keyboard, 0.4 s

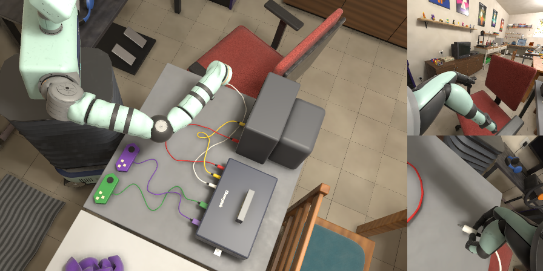R 79 1258 697, 27 94 -21, -71 34 62, 2, tips 14 28 90, 16 48 92, 5 38 53. L -65 1070 1093, 45 65 -61, -82 3 -57, 81, tips 13 10 103, 18 -89 104, 3 -89 105. Base. Camera 1305, 5 92 39, 100 -5 0

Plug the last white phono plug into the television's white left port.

R> d28 r3 s39 k9 q28 l5 x1
